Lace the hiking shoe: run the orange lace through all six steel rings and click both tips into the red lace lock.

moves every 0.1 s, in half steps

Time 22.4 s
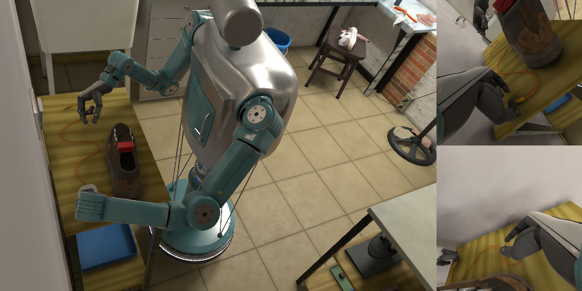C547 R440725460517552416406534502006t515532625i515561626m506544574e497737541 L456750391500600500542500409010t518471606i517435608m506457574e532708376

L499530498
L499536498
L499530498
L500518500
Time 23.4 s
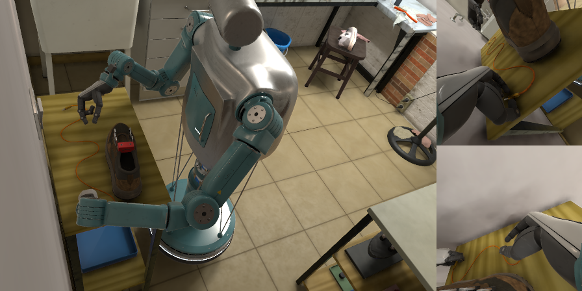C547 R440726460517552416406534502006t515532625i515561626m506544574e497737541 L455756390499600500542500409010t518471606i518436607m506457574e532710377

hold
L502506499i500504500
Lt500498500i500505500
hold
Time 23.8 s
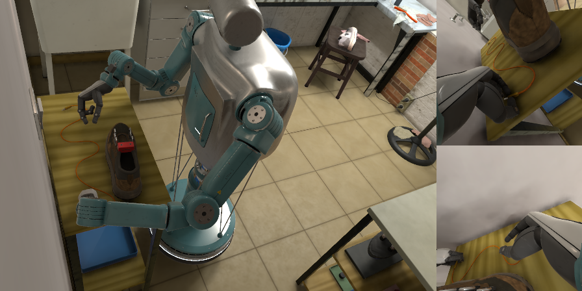C547 R440725460517552416406534502006t515532625i515561626m506544574e497737541 L455756391499600500542500409002t518466606i518440607m506457574e532710377

Lt500498500i501504501
Lt500498500i501504501
Lt500497500i500504501
Lt500501500i499500500
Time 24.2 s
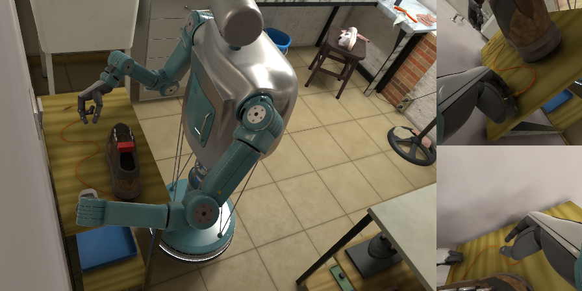C547 R440725460517552416406534502006t515532625i515561626m506544574e497737541 L455756391499600500542500409000t518464607i519444608m506457574e532710377

Lt500499498i500502498m500500497
hold
Lt500497499i500503500m500500497
Lm500500497
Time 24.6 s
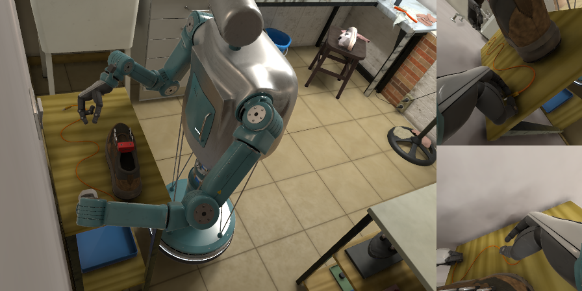C547 R440725460517552416406534502006t515532625i515561626m506544574e497737541 L455756390499600500542500409000t518465605i519444607m506456572e532710377

Lm500500497
Lm500500497
L501504497m500500497
R500490500e504492494 L501496497m500500497e500494506
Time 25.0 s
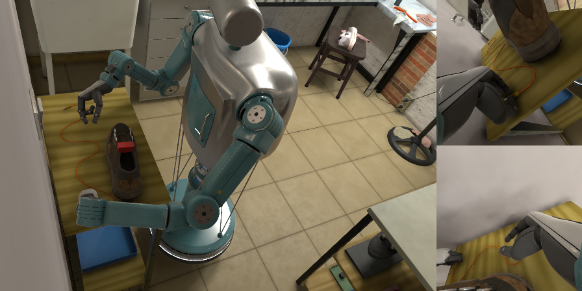C547 R440725460517552416406534502006t515532625i515561626m506544574e497737541 L455756390500600500542500409000t518464606i519444608m506456567e532710377

R500474500e509478490 L501480497e498480511
R500458500e510462488 L502460499i501503498m500499499e498464513
R501448502e508454487 L500446500t500497499e498454513
R500448500e507454489 L500446500e498452511
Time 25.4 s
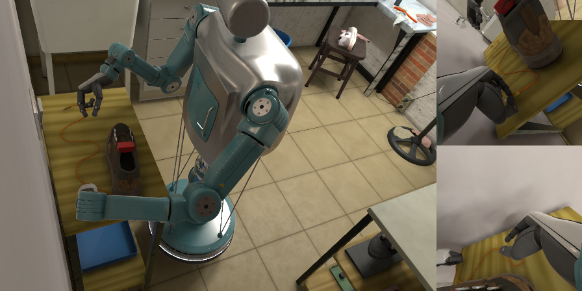C547 R440716461517552416406534502006t515532625i515561626m506544574e498731538 L456747390500600500542500409000t518464606i519445608m506456566e532703380

R500452500e505454492 L500450500e498454511
R500456500e508456493 L500456500e498454511
R500458500e509456495 L500458500e498454511
R500460500e509456495 L500460500e498454511
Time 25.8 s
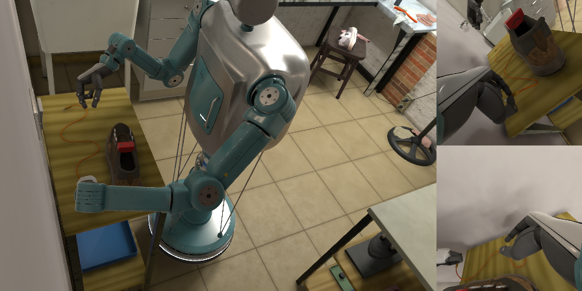C547 R440708461517552416406534501006t515532625i515561626m506544574e499721536 L456739390500600500542500409000t518463606i519445608m506455566e531693382

R499460498e509456495 L500460500e496456512
R499468498e513458495 L500468500e495458515
R500482500e516468496 L500482500e495468515
Re511486496 L500496500
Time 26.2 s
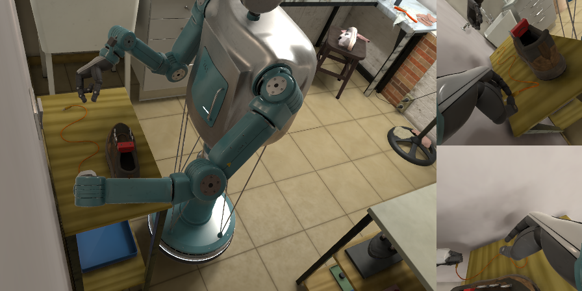C547 R440701460517552416406534501006t515532625i515561626m506544574e502713535 L456732390500600500542500409000t518463606i519445608m506455566e530685385

hold
hold
L500498500
R500498500
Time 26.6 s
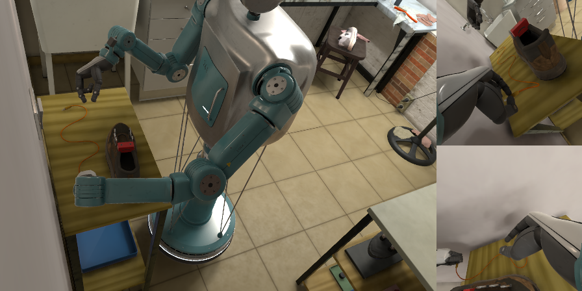C547 R440701460517552416406534502006t515532625i515561626m506544574e502712535 L456732390500600500542500409000t518463606i519445608m506455566e530685385

L501498502
R499498498e494498506 L498496507500496500500
R501498497502500499500e487496511 L495490517499492503500
Re483494512 L492484526498484505500
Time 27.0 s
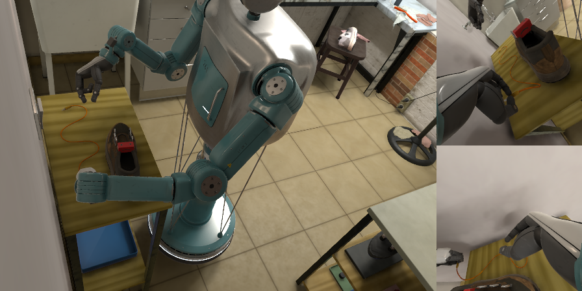C547 R440701460517553417406534502006t515532625i515561626m506544574e501712536 L455731393499600499545500411000t518463606i519445608m506455566e531686385

R502496499504500499500e483494512 L492478537496478506500
R503496497503500497500e479492512 L490474548496474508500
R503496497503500497500e479492512 L488468555495470510500
R502496495503498497500e480492509 L487466560495466510500
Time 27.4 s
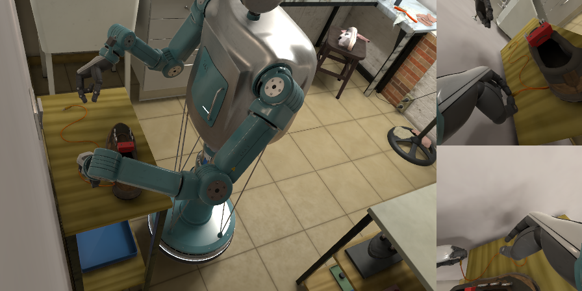C547 R440700460518554418407536503006t515532625i515561626m506544574e498711539 L453725402493600494562500422000t518463606i519445608m506455566e536691387

R502494495505498496500e477490508 L488466562495464508500
R502496495505500496500e477490506 L486466562495464508500
R502496495505500496500e477490506 L484464561495464510500
R502496495507498495500e476488504 L484466561495464510500
